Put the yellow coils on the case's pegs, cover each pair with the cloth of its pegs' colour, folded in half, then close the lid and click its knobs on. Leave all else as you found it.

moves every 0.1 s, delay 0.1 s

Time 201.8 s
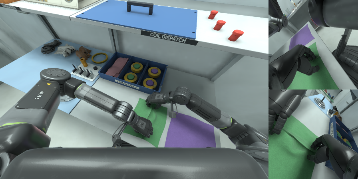C557 R530639311500600500408500539027t519525626i521566626m504567626r487567621l469581612e614602258 L510640271500600500408501539029t518476625i521432625m504432625r488432621l472430609e419574312 E500554

L500500500500500500500
hold
hold
hold
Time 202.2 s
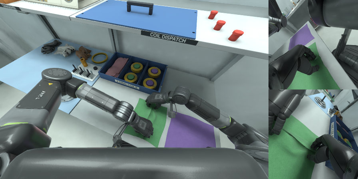C557 R530640311501600500408501539026t519526626i521566626m504566626r487567621l469582611e614602258 L511640271500600500408500539027t518474625i521432625m504432625r488432621l472430609e419574312 E500554

hold
L499500500
hold
R498500500499500500500
R498500501499500498500
R498500501499500497500
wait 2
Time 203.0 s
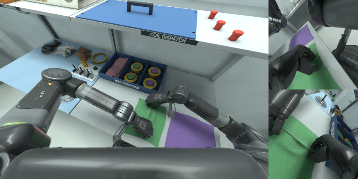C557 R530640311504600498408504539021t520530625i521566625m504566625r487567621l469582611e613602260 L511640271500600500408500539027t518474625i521432625m504432625r488432621l472430609e419574312 E500554

Rt500502500i500499500m500499500r500499500l500505499
Rt500505500i500494500m500494500r500494500l499503499
Rl498494501
Rl499490501
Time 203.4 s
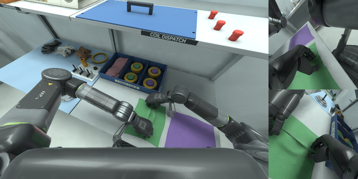C557 R529639311504600499408504538017t520532625i521564626m504563626r487563621l468584611e613602260 L511640271500600500408500539027t518474625i521432625m504432625r488432621l472430609e419574312 E500554

Rt500502499l501488501
Rl502492500
Rl503492499
Rl503494499
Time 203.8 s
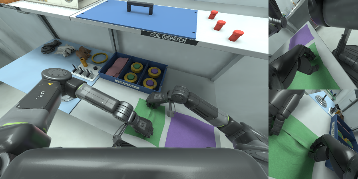C557 R529639311504600499408504539012t520534625i521562626m504560625r487561621l469571612e613602260 L511640271500600500408500539027t518474625i521432625m504432625r488432621l472430609e419574312 E500554

Rl502494498
Rl502495498
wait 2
Lt501492500i500508500m500508500r500508500l500508500
hold
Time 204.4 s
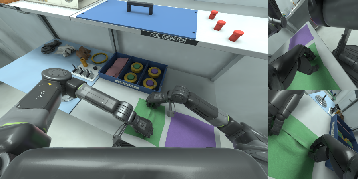C557 R529639311504600499408504539012t520534625i521562626m504560625r487561621l473562609e613602260 L511640271500600500408500539027t518474625i521432625m504433625r488432621l472430609e419574312 E500554

hold
hold
hold
hold
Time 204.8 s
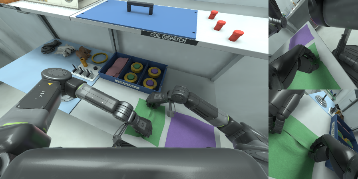C557 R529639311504600499408504539012t520534625i521562626m504560625r487561621l473562609e613602260 L511639271500600500408500539016t519470625i521440625m504440626r488440621l472437609e419574312 E500554

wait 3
R500501499500500501500t495505500i500493499m500495500r500496500l500495500 L500500499500500500500t496496499i500505500m500505500r500504500l500505500
L500501499500500501500
Rt496505500i500493500m500495500r500496500l500495500 Li500505500m500506500r500505500l500505500
Rt499507499i500499499m500494499r500496500l500495500 Li500506500m500506500r500505500l500505500
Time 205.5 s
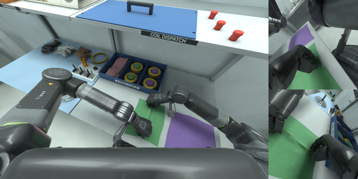C557 R529639311502600499408503539006t516537625i521559626m504557626r487557621l473558609e613602259 L511640271500600500408500539008t515467625i521443626m504444626r488444621l472442609e420574312 E500554

Rt499507499m500493499r500496500l500495500 Li500506500m500506500r500505500l500505500
Rt499508499m500497499r500496500l500495500 Li500507499m500507499r500505500l500505500
Rt500512496i499492498m500495497r500495500 Li500507498m500507499r500505500l501506500
Rt504533483i498481493m501489494 Lt502478492i499513495m501507496r500505500
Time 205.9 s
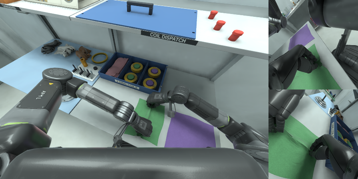C557 R529639311502600499408503538003t515540625i521559625m504557627r487552621l473552609e613602259 L511639271500600500408500539004t515467625i521449626m504449626r488450622l472448609e420574312 E500554

Rt507548467i498471487m501483491 Lt506458479i498523489m501512493
Rt508549461i499469483m502481489 Lt509448464i496530482m501516489
Rt507547463m503482490 Li496531481
Ri498467482m503488493r500499500l500499500 Lt509452465i496533481m502515491
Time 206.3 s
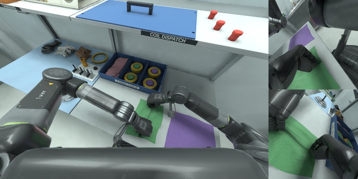C557 R529639311502600499408503538000t518547623i521558626m502550623r487549621l473552609e613602259 L511639271500600500408500539000t516459623i522448626m504451625r488453622l473451609e420574312 E500554

Rt506545464 Lt508454466
Rm501488493 Lt508454466m501516491
Rm499487493l500499500 Lt508453466i495534480
hold
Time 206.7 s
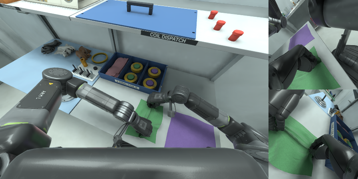C557 R529639311502600499408503538000t520547622i523558626m506550624r487548621l473551609e613602259 L511639271500600500408500539000t516459623i522448626m504452625r488453622l473451609e420574312 E500554

Ri496467482
Rt505545464i496466482r500499500
Lm502516491
L498501500
R500500501l500499500 L498499500
R500498501501500501500 L498497500500500500500
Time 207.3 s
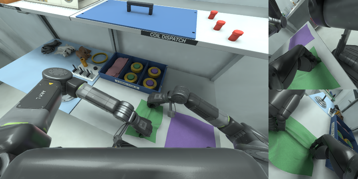C557 R529639311502600499408503538000t520547622i522559626m504545621r487548621l473550609e613602259 L511639271499600500408499539000t516458623i522448626m504454625r488453622l473451609e420574312 E500554

R500495501t505546465 L499495500500500499500
R501491501 L499491500
R500488501501501501500 L499488500499500498500
R500485501501501503500t505544465i496464481r500499500 L498486499499500497500
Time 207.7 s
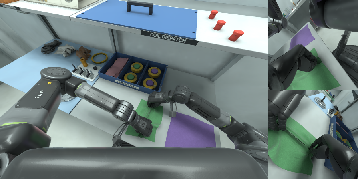C557 R530636310501600500408501539000t519551622i523560627m505541619r487548621l473549609e614601259 L511636271501600500408501539000t516458623i522448626m504454625r488453622l473451609e419572312 E500554

R499485500502500504500m500497498 L498486499498500496500
R500485500502500505500i496463481m500498499 L499485500498500496500
R500485500502500505500 L499485500498500496500
R501485500502500505500 L499486500498500496500
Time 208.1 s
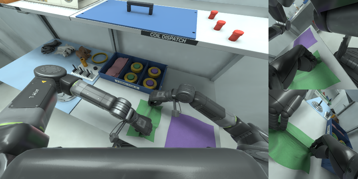C557 R529631311495600502408494539000t519551622i522561627m505540618r487547621l473549609e616599258 L511631271506600498408506539000t516458623i522448626m504454625r488453622l473451609e415569312 E500554

R500486500502500504500 L498487499498500496500
R500487500502500504500 L498487500499500496500
R500489500502500504500 L498488500499500497500
R500491500 L499491500499500497500
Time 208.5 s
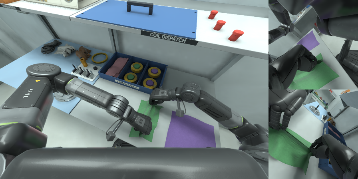C557 R530626311489599505408488538000t519551622i522561627m505539618r487547621l473549609e618596256 L511626271511599496409512539000t516458623i522448626m504454625r488453622l473451609e412567311 E500554

R500493500501500502500 L499494499
Re500502498 L499496499499500499500
hold
R499499500 L499499500
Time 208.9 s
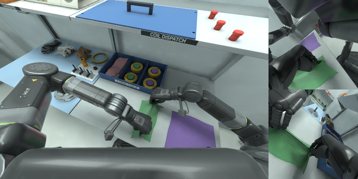C557 R530624311487599505409486538000t519551622i522561627m505539618r487547621l473549609e619596256 L511624271513599495409514539000t516458623i522448626m504454625r488453622l473451609e411566311 E500554

hold
hold
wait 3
R500494500500500501500 L499494499500500498500
R500489500501500502500 L499489500499500497500
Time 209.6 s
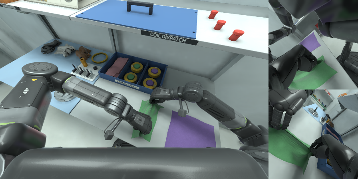C557 R530623310487599505409486538000t519551622i522561627m505539618r487547621l473549609e619596256 L511623271513599495409514539000t516458623i522448626m504454625r488453622l473451609e411566311 E500554

R500483500501500503500 L498483500498500496500e492490498
R499479500502500504500 L498480500498500495500e490486498
R498475502502500505500 L496475502497499493500
R495472504502500505500 L494472504497499493500
